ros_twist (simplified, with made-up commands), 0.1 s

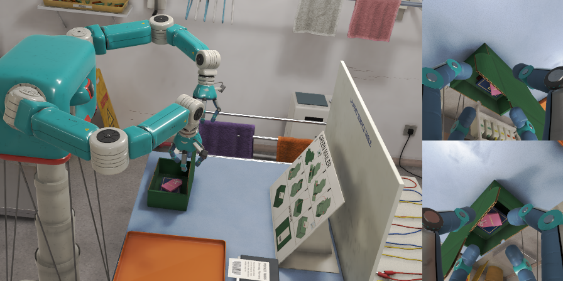R 493 -156 226, 2 23 -97, -99 12 1, 48, tips 0 -32 122, 29 0 122, 0 29 122, -29 0 122. L 521 144 230, 1 -25 -97, 100 3 0, 58, tips 0 36 123, 36 0 123, 0 -36 123, -36 0 123. Base. Camera 574 -1538 1087, -1 87 -49, 99 6 9

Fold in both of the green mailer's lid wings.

right_twist: {linear: {x: 0.053, y: -0.001, z: 0.007}, angular: {x: 0.05, y: -0.02, z: 0.13}}
right_gripper: {position: 0.058}
right_thumb: {thumb_x: 0.000, thumb_y: 0.000, thumb_z: 0.000}
right_index: {index_x: 0.000, index_y: 0.000, index_z: 0.000}
right_middle: {middle_x: 0.000, middle_y: 0.000, middle_z: 0.000}
right_ring: {ring_x: 0.000, ring_y: 0.000, ring_z: 0.000}
left_twist: {linear: {x: 0.000, y: 0.000, z: 0.000}, angular: {x: 0.00, y: 0.00, z: 0.00}}
left_gripper: {position: 0.058}
left_thumb: {thumb_x: 0.000, thumb_y: 0.000, thumb_z: 0.000}
left_index: {index_x: 0.000, index_y: 0.000, index_z: 0.000}
left_middle: {middle_x: 0.000, middle_y: 0.000, middle_z: 0.000}
left_ring: {ring_x: 0.000, ring_y: 0.000, ring_z: 0.000}
cmd_vel: {linear: {x: 0.000, y: 0.000}, angular: {z: 0.00}}
